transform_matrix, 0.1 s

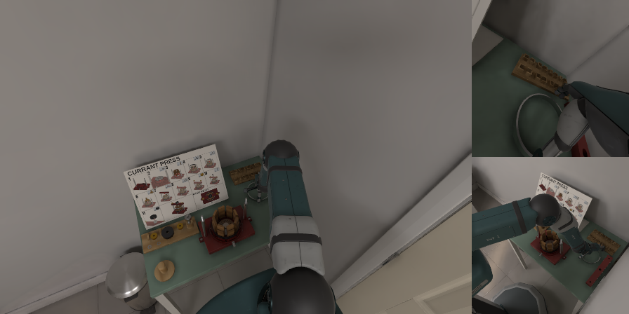R 622 -233 26, 2 -1 -100, 91 -41 2, 96, tips 15 -29 114, 21 122 114, 4 122 115. Base. Camera 15 142 1014, 64 -26 -72, -38 -93 0
matrix: 0.407 0.913 0.017 0.622 0.914 -0.407 -0.007 -0.233 0.001 0.018 -1.000 0.026; gripper: 0.096; thumb: 0.015 -0.029 0.114; index: 0.021 0.122 0.114; middle: 0.004 0.122 0.115
base: 0.000 0.000 0.000

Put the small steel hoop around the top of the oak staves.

matrix: 0.407 0.913 0.019 0.622 0.913 -0.407 -0.009 -0.233 0.000 0.021 -1.000 0.012; middle: 0.004 0.123 0.115
